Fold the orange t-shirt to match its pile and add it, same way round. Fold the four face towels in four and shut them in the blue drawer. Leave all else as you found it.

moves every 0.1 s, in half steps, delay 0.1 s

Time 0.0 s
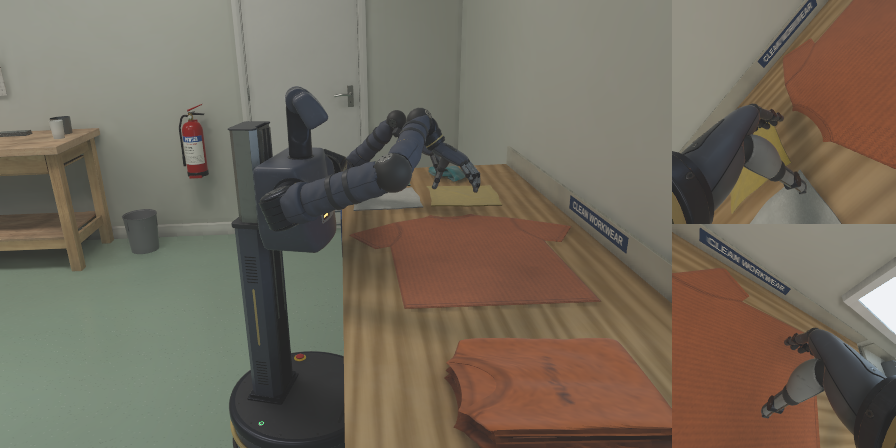C520 R585620641500600500596500474096t515488623i521606624m504606625r487607622l472604602e533590573 L577638746500600500403500526096t515512623i521394624m504394625r487393622l472396602e506642789

hold
R500496500 L500496500
R500490500e500490500 L500490500e500490500
R500480500e500478500 L500480500e500480500
R498470501e500468500 L498470499e498468501
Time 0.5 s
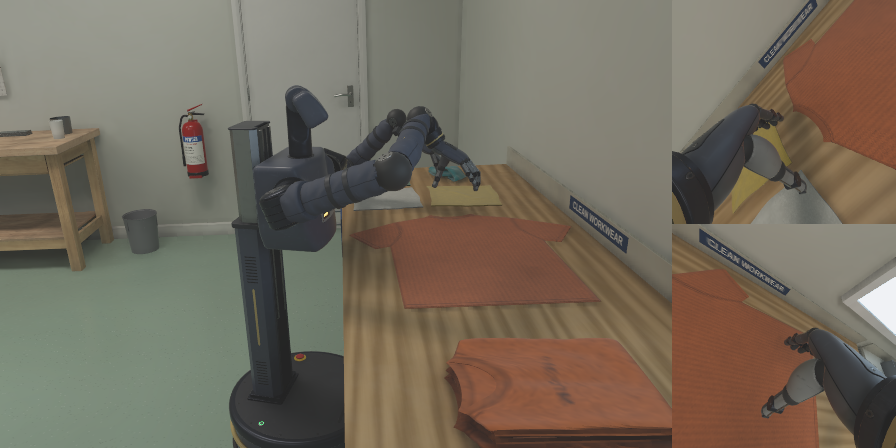C520 R585618641500600500597500474096t515488623i521606624m504606625r487607622l472604602e533589573 L577636746500600500403500526096t515512623i521394624m504394625r487393622l472396602e506641789

R498460499e500462500 L498460499e500462500
R499450498e500456500 L500450500e504454501
R500450500e498454501 L500450500e504452501
R500456500e501458502 L500456500e502458501
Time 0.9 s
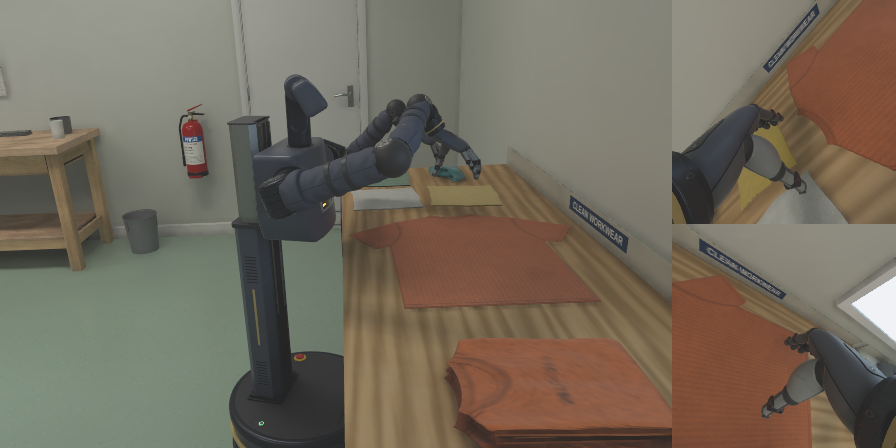C520 R585609641500600500597500474096t515488623i521606624m504606625r487607622l472604602e533581573 L577626746500600500403500526096t515512623i521394624m504394625r487393622l472396602e507633789

R500460500e500462500 L500460500e500460500
R500460500e500460500 L500460500e500460500
R500462500e500460500 L499462498e500462500
R500460500e500460500 L500460500e500460500
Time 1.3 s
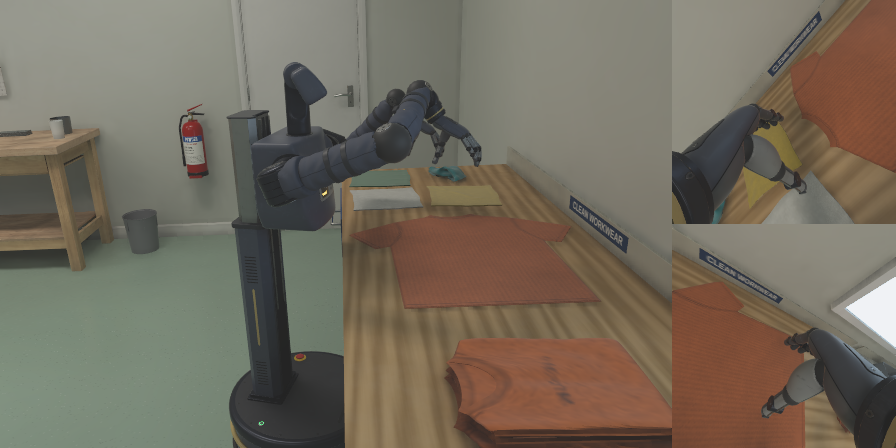C520 R585600641500600500597500474096t515488623i521606624m504606625r487607622l472604602e533572574 L577617746500600500403500526096t515512623i521394624m504394625r487393622l472396602e507624789

R500460500e500462500 L500460500e500460500
R500462500e500462500 L500462500e500462500
R499464498e499464498 L500464500e500464500
R499464498e499464498 L500464500e500464500
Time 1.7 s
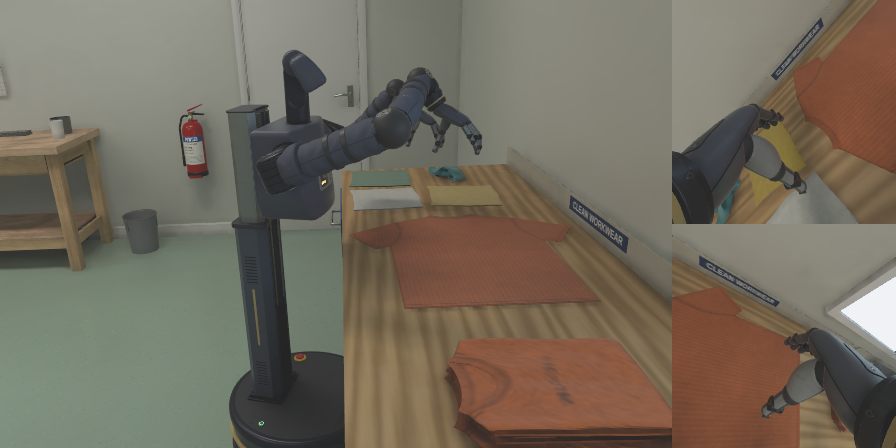C520 R585591641500600500597500474096t515488623i521606624m504606625r487607622l472604602e533563574 L577609746500600500403500526096t515512623i521394624m504394625r487393622l472396602e507615789

R500464500e500464500 L499464498e500464500
R500464500e500464500 L499464498e500464500
R500462500e500462500 L500462500e500462500
R500460500e500460500 L500460500e500462500
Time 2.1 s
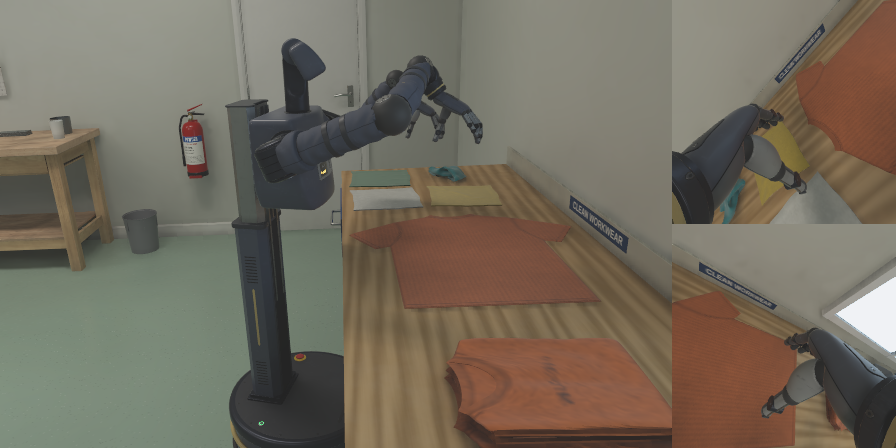C520 R585583641500600500597500474096t515488623i521606624m504606625r487607622l472604602e533555574 L577601746500600500403500526096t515512623i521394624m504394625r487393622l472396602e507607789

R500460500e500460500 L498460501e500462500
R498464501e500462500 L498462501e498464501
R498464499e500464500 L500464500e498462501
R499462498e500464500 L500464500e500462500
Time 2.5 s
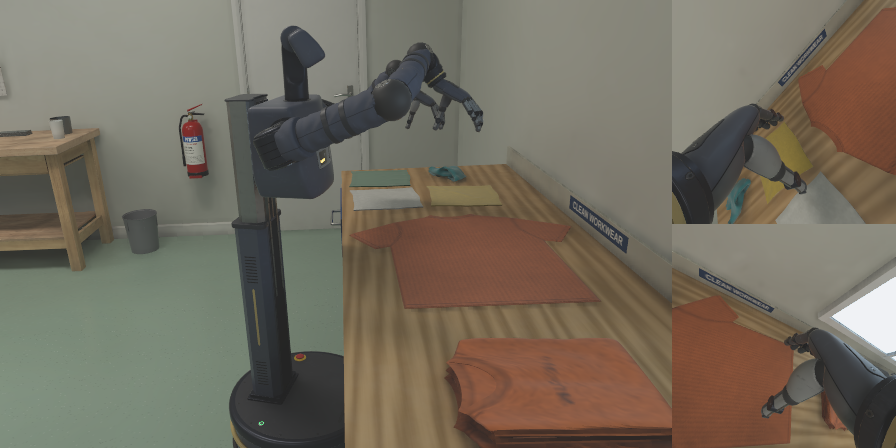C520 R585575641500600500597500474096t515488623i521606624m504606625r487607622l472604602e533547574 L577593746500600500403500526096t515512623i521394624m504394625r487393622l472396602e507599789

R500464500e500464500 L500464500e500464500
R500464500e500464500 L499464498e500464500
R500470500e502466499 L500468500e498468499
R500478500e503472497 L500478500e495474497
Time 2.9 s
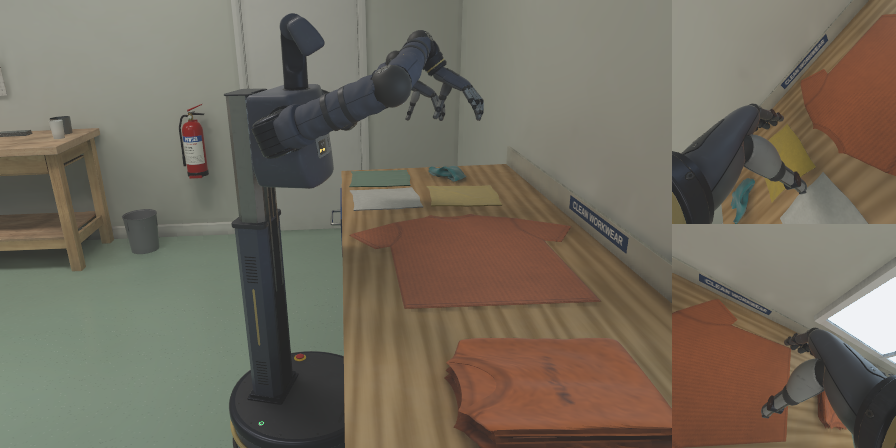C520 R585567641500600500597500474096t515488623i521606624m504606625r487607622l472604602e533539574 L577585746500600500403500526096t515512623i521394624m504394625r487393622l472396602e507591789

R500490500 L500488500
hold
hold
hold
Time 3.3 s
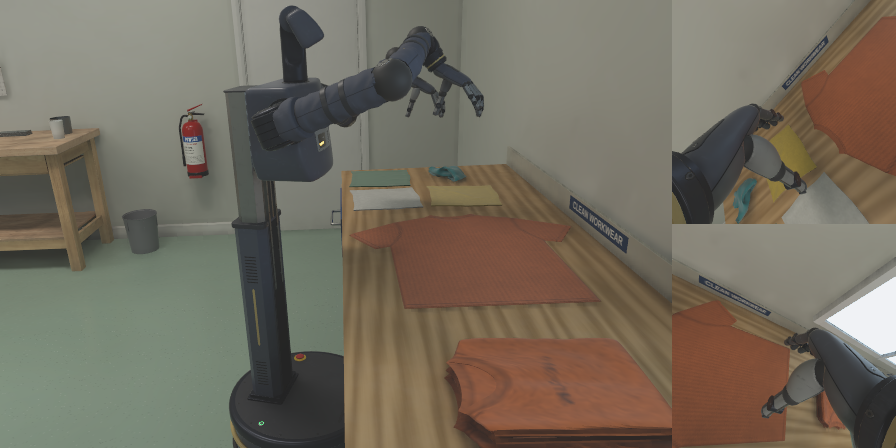C520 R585565641500600500597500474096t515488623i521606624m504606625r487607622l472604602e533535573 L577583746500600500403500526096t515512623i521394624m504394625r487393622l472396602e506587789

hold
hold
B496500506
R499498498 L499500498 B487500520
R497496503 L494500502 B475499538
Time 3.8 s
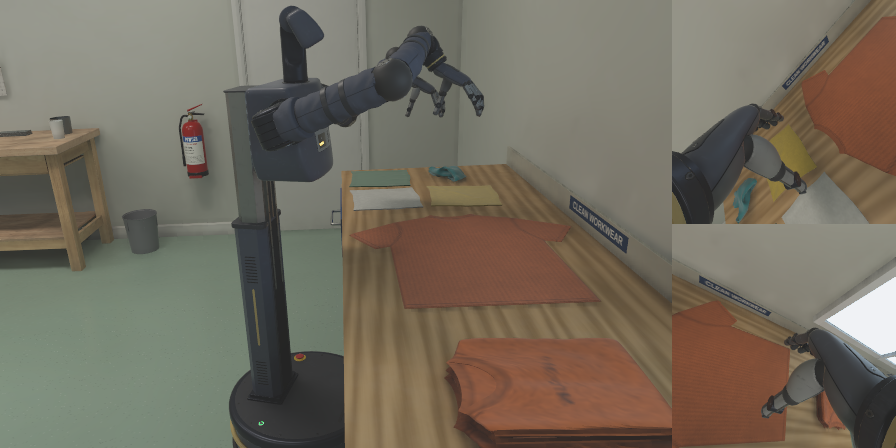C520 R585565642500600500597500474096t515488623i521606624m504606625r487607622l472604602e533535574 L577583747500600500403500526096t515512623i521394624m504394625r487393622l472396602e505587789

B466498552
L486496508 B460498560
R491496505 L491496505 B460498559
B464498553
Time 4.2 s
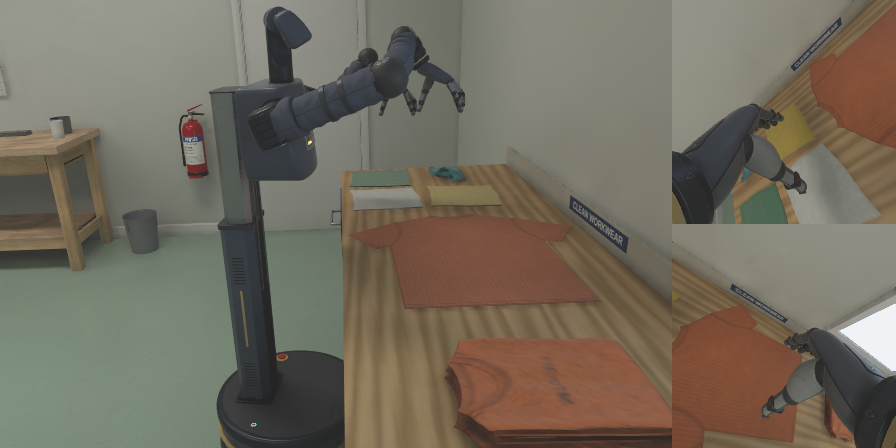C520 R573565663500600500599500489096t515488623i521606624m504606625r487607622l472604602e532535588 L549583766500600500401500512096t515512623i521394624m504394625r487393622l472396602e473588797

B473499540
B485500521
R508504493 L509502495
L513502496
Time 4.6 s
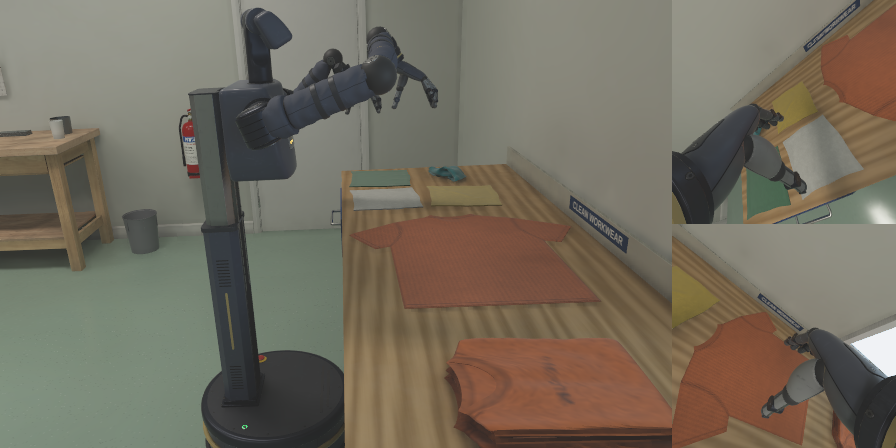C520 R559564680501600500600499501096t515488623i521606624m504606625r487607622l472604602e528535600 L522582779501600500400501499096t515512623i521394624m504394625r487393622l472396602e444588800

hold
hold
hold
hold
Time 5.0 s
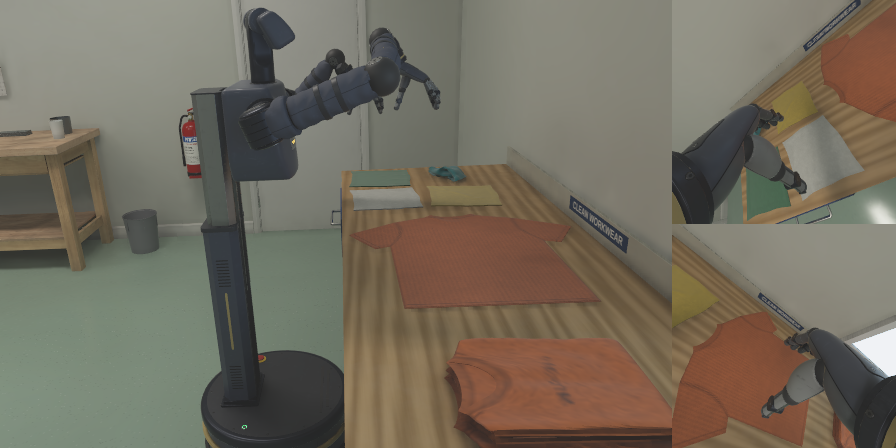C520 R561565679500600500600500501096t515488623i521606624m504606625r487607622l472604602e528535600 L525583778500600500400500499096t515512623i521394624m504394625r487393622l472396602e445587800

R501502502502500501500
R499508504506498505500
R491512511511496509500
R483516520519496513500e505518490
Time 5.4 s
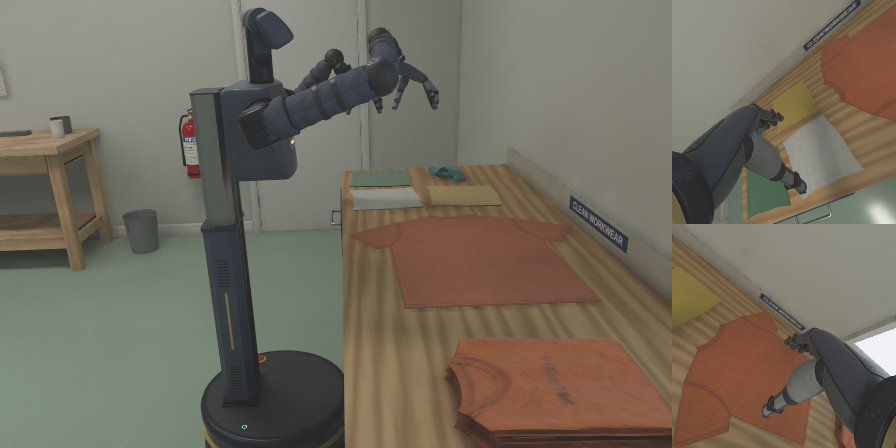C520 R560566680498600502600502501096t515488623i521606624m504606625r487607622l472604602e529536600 L524583778500600500400500499096t515512623i521394624m504394625r487393622l472396602e444587800

R476518526527496519500e506524486
R467520531533494526500e507530481
R463518536538494530500e508540477
R458512540544496535500e508546477
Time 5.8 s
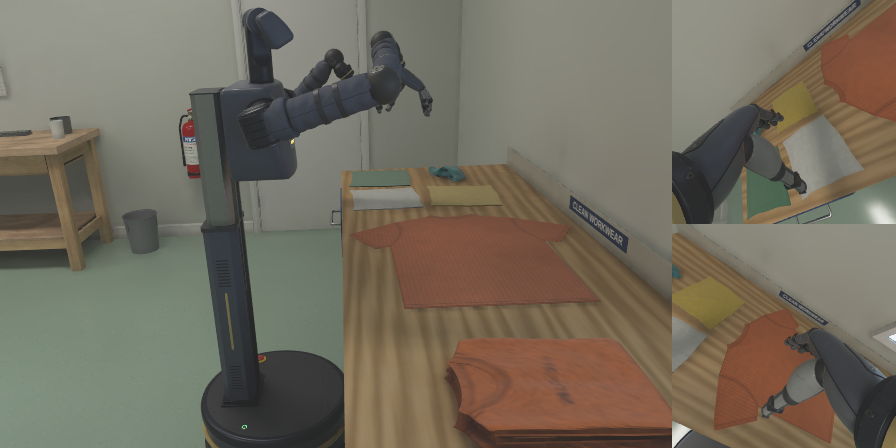C520 R554570686484597520599515507096t515488623i521606624m504606625r487607622l472604602e530541597 L524583778500600500400500499096t515512623i521394624m504394625r487393622l472396602e444587800

R450502542550496541500e506552473
R445490540554498548500e503556470
R444474536560502555500e501562468
R448456528565506562500e498570465
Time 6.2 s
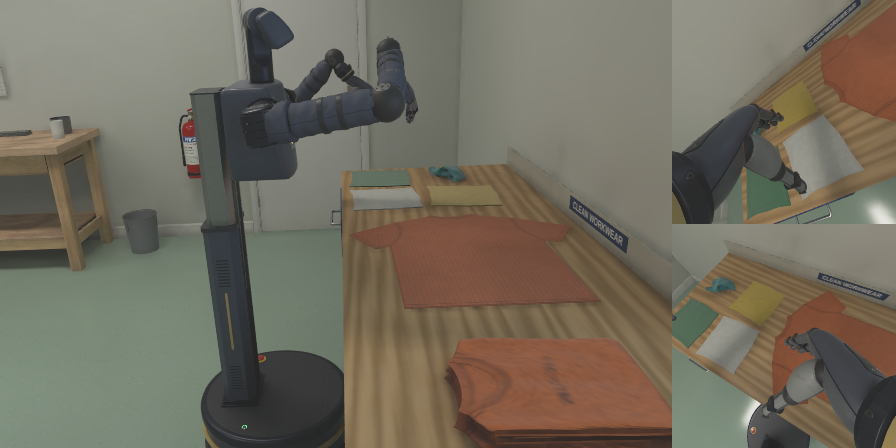C520 R542570696456574551590540519096t515488623i521606624m504606625r487607622l472604602e531552591 L524583778500600500400500499096t515512623i521394624m504394625r487393622l472396602e444587800

R455440516566508568500e494574458
R467424502569510575500e488582460
R487412483570514581500e481582458
R507406462570516587500e473584454
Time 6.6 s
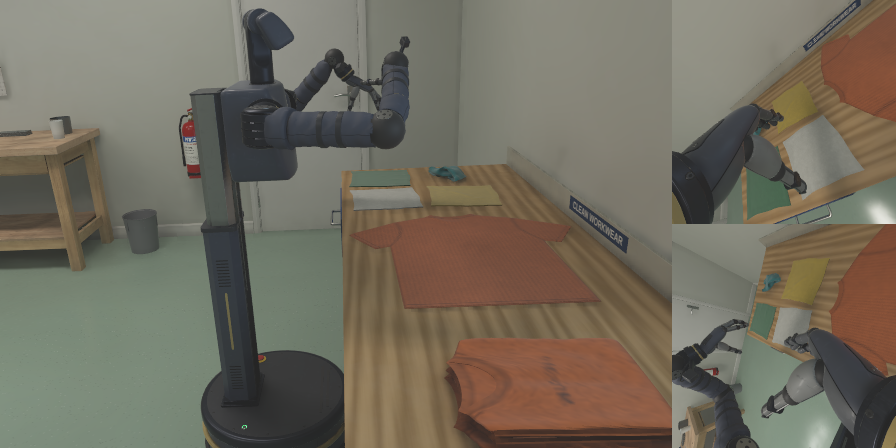C520 R531555701437514577564565541096t515488623i521606624m504606625r487607622l472604602e530568583 L524583778500600500400500499096t515512623i521394624m504394625r487393622l472396602e445587800

R530406441569518592500e467582453
R555414419569518596500e459582454
R578432399570518600500e453580456
R596456381569520603500
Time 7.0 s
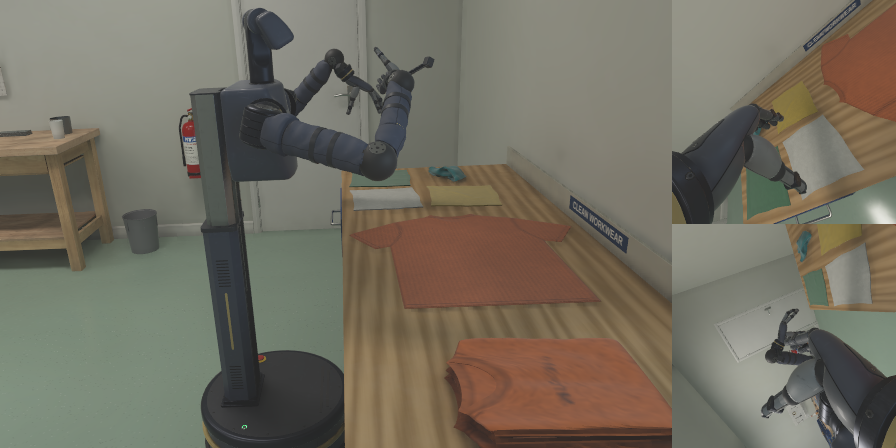C520 R539532689466438571524567570096t515488623i521606624m504606625r487607622l472604602e523585573 L524583778500600500400500499096t515512623i521394624m504394625r487393622l472396602e444587800

R608486367565520606500
R611520356565520606500
R608554353565520604500
R596586354562522602500e425554460
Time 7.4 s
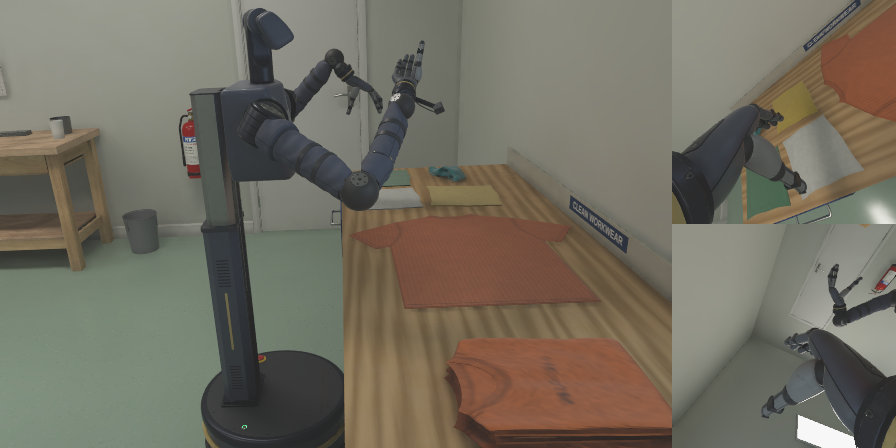C520 R564527660538413531496532595096t515488623i521606624m504606625r487607622l472604602e511600562 L524583778500600500400500499096t515512623i521394624m504394625r487393622l472396602e445587800

R579616359560524601500
R558640368555526600500
R532656378552526597500e424526464
R506666388552528595500
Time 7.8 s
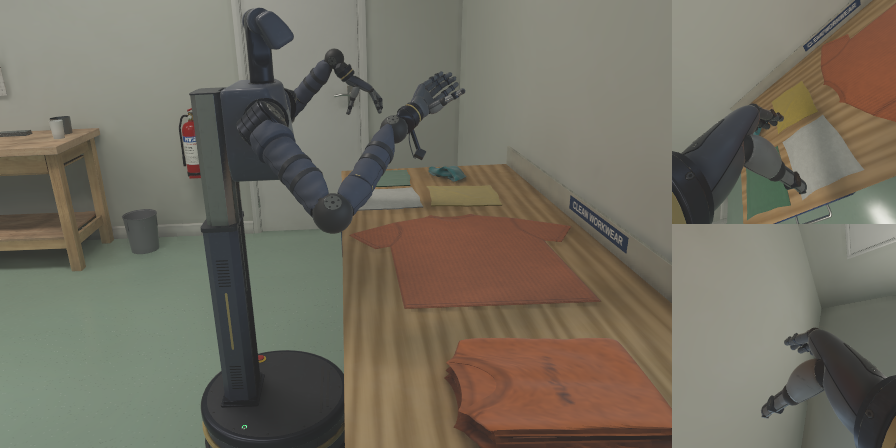C520 R584552628591461490506487599096t515488623i521606624m504606625r487607622l472604602e495608553 L524583778500600500400500499096t515512623i521394624m504394625r487393622l472396602e444587800

R484672392556530596500
R469660399561532592500e432492462
R460636410564534581500e441482463
R455610422561538569500e450476467
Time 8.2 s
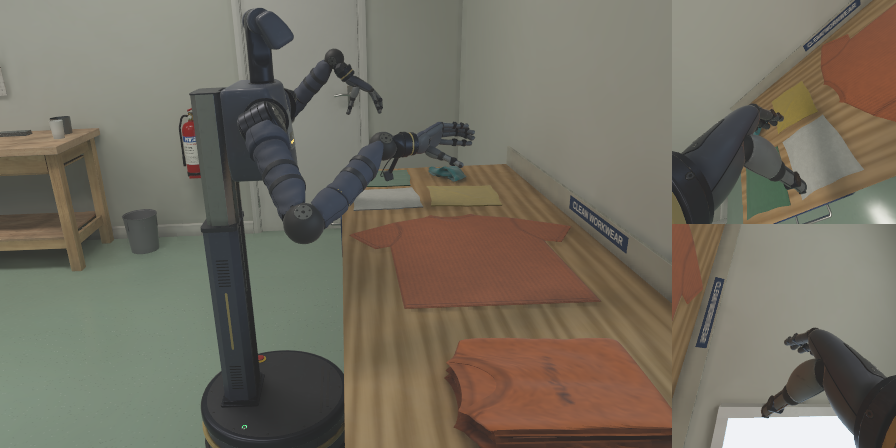C520 R582591603588537470543466583096t515488623i521606624m504606625r487607622l472604602e478610544 L524583778500600500400500499096t515512623i521394624m504394625r487393622l472396602e444587800

R451590433554538561500e458474471
R448576445548538555500e465472473
R446564454542540550500e472472477
R446550460536538543500e473474481
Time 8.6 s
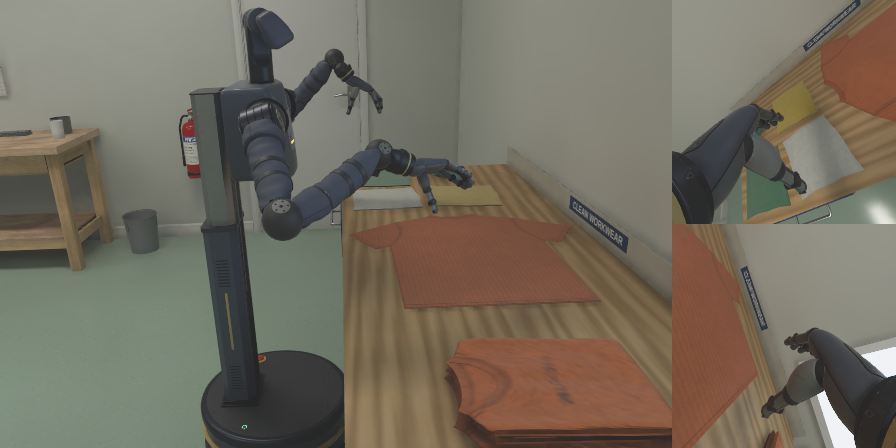C520 R570614589551583476579466551096t515488623i521606624m504606625r487607622l472604602e468604538 L524583778500600500400500499096t515512623i521394624m504394625r487393622l472396602e444587800

R448542466532536538500e476474484
R452534473527534534500e481476485
R460526477521530529500e486478488
R465518481516524524500e489482491
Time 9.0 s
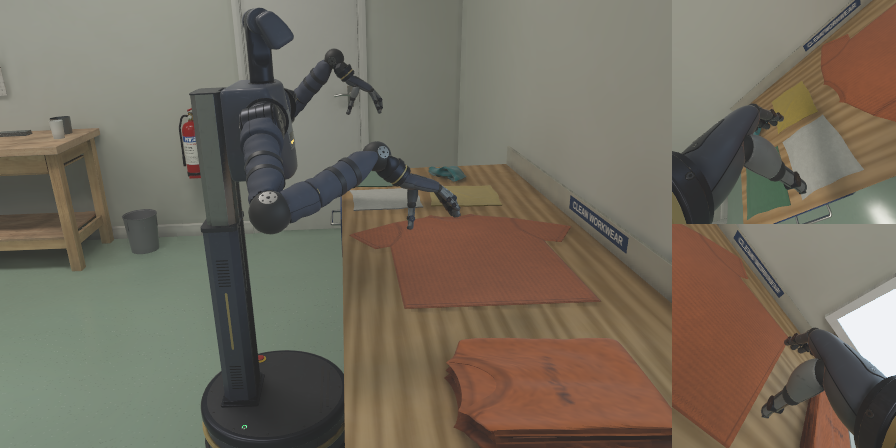C520 R558624582519598490597484519096t515488623i521606624m504606625r487607622l472604602e463599534 L524583778500600500400500499096t515512623i521394624m504394625r487393622l472396602e444587800

R471514486512520519500e491484492
R476510490510516514500e492486494
R484506494507512510500
R491504497
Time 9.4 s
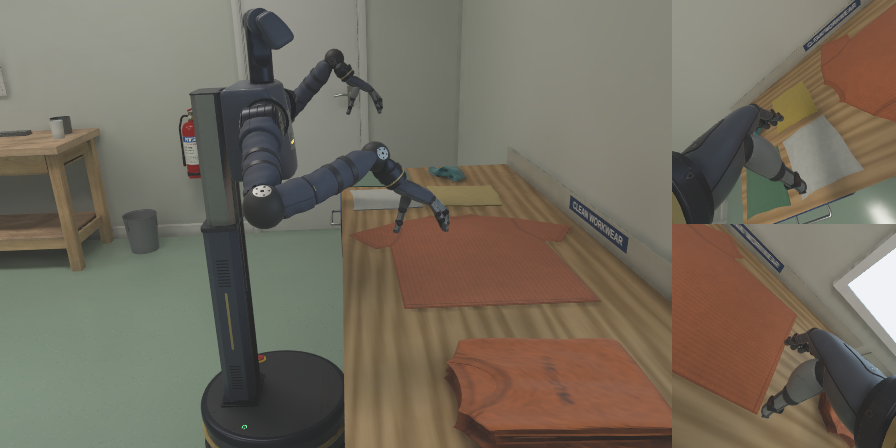C520 R550628579503600499600497503096t515488623i521606624m504606625r487607622l472604602e460595532 L524583778500600500400500499096t515512623i521394624m504394625r487393622l472396602e445587800

R498502499501502502500
hold
hold
R499502498t500508501i500492501m500492500r500492500l500494503 L499514498t500492501i500508501m500508500r500508500l500506503
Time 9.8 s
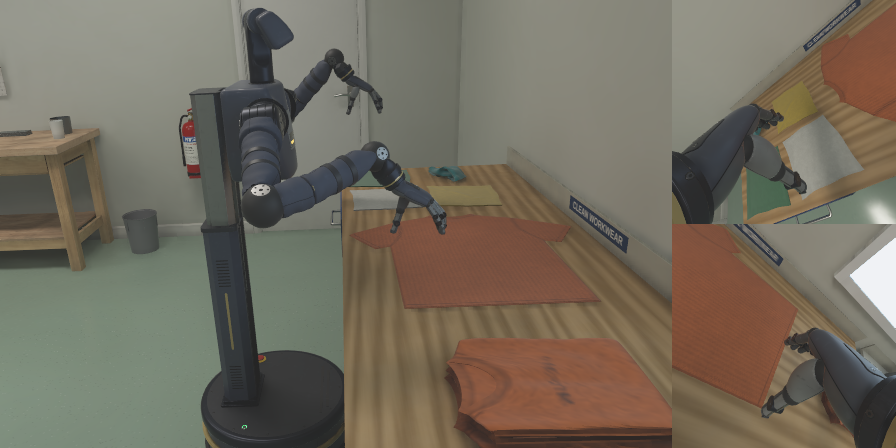C520 R549628578500600500600500500096t515488623i521606624m504606625r487607622l472604602e460595532 L524583778500600500400500499096t515512623i521394624m504394625r487393622l472396602e445587800

R499506496t500512501i500488501m500488500r500488500l500491505 L501530496t500489501i500512501m500512500r500512500l500509505
R500512494t500511501i500487501m500488500r500488500 L502554493t500488501i500513501m500512500r500512500
R500518494t500512500i500489500m500488500r500488500l501494503 L503572489t500488500i500511500m500512500r500512500l501506503
R498522492t500512500i500488500m500488500r500488500l501491503 L501588483t500488500i500512500m500512500r500512500l501509503
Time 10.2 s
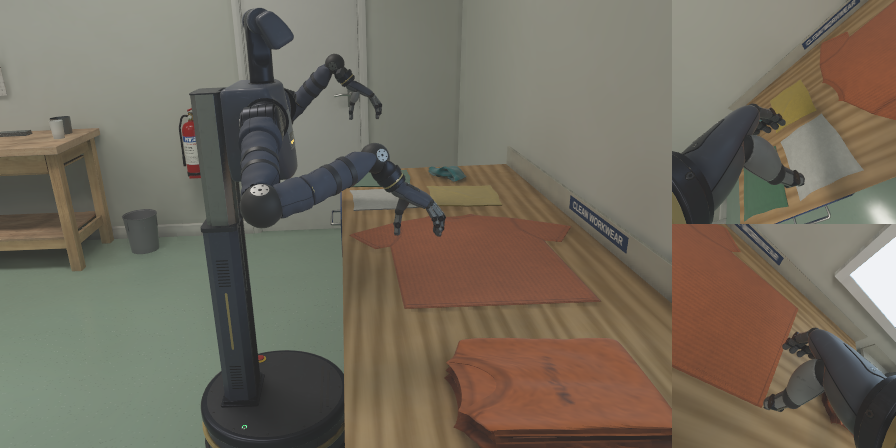C520 R549630577500600500600500500081t515499624i521594625m504596625r488596622l472597606e459595531 L525589777500600500400500499081t515502624i521406625m504405625r488404622l472403606e442592798

R498522492t500512500i500489500m500488500r500488500l501490502 L501594477t500488500i500511500m500512500r500512500l501510502
R497524490t500512500i500489500m500488500r500488500l500489501 L500592473t500488500i500511500m500512500r500512500l500511501e463538476
R499524490t500501500i500500499m500499500r500494500l500492500 L501588468t500497500i500501500m500501500r500506500l500507500
R499524490t500510499i500495499m500498499r500495500l500493500 L500584465500502500500t501485498i500507499m500503499r500505500l500507500
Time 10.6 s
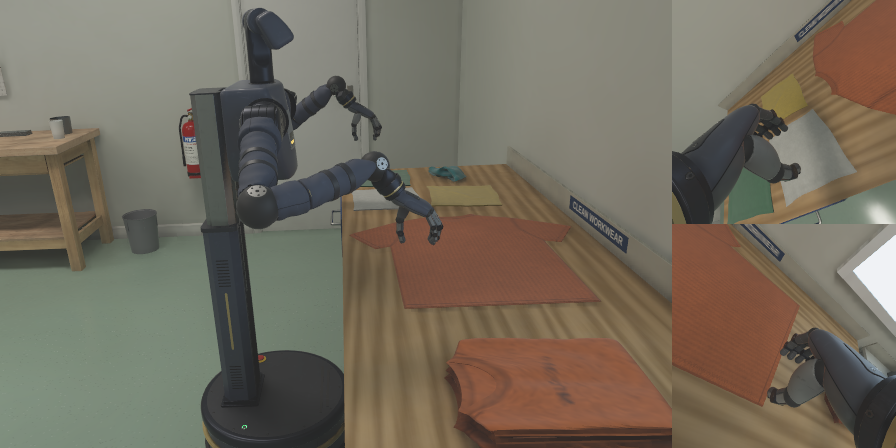C520 R549635576500600500600500500053t515512624i521580626m504581625r488581622l473585609e457595531 L525609773500600500400500499053t515488624i521420626m504419625r488419622l473415609e435602793

R499524490t500501500i500496500m500496500r500497500l500497500 L499580461t500497500i500504500m500505500r500504500l500505500
R497524490t500504500i500496500m500495500r500497500l500497500 L500574458t500497500m500505500r500503500
R498524492t500501500i500498500m500496500 L499568456m500504500
R500524492t501511498i500495499 L499564456t500488498i500507499
